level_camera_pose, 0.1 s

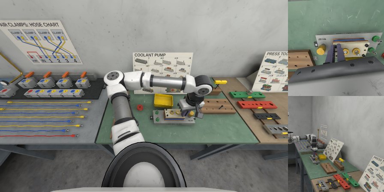R 233 486 287, 0 100 0, -98 0 -19, 9. Base. Head 0 49. Camera 566, 0 75 66, 100 0 0
R558621322500600500402500481009 B500500500 E500500

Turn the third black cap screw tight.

R558621321500600500406500533000
